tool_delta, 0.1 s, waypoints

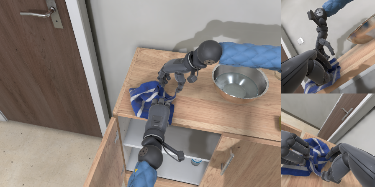R 99 643 595, 0 100 -1, -81 0 59, 41, tips 17 18 123, 26 76 125, 6 76 124, -15 76 121. L 70 689 512, 13 68 72, -12 73 -67, 14, tips 17 -32 123, 25 -63 125, 6 -62 124, -14 -63 121. Camera 1513, -2 75 66, 100 2 0

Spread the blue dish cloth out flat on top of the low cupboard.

R500498501500500500496t500504500i500496500m500496500r500496500 L500501501500500500506t500506502i500500500m500500500r500500500
